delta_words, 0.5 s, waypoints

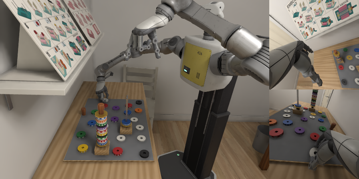R -184 691 1223, 34 94 -4, -25 4 -97, 23, tips 15 22 122, 18 75 123, 7 47 73, -11 43 65. L 37 179 654, 0 100 0, 92 0 40, 74, tips 9 10 133, 16 -112 134, 7 -47 80, -11 -43 71. Base. Camera 1569, 2 44 90, 100 -5 0

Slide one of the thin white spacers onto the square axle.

R right 4 up 25 near 9 close 11t500507499i501494500m500501495r500503496 L right 0 tipaway 0 open 1t500500500i501500501m500500501r500500500 B500500500
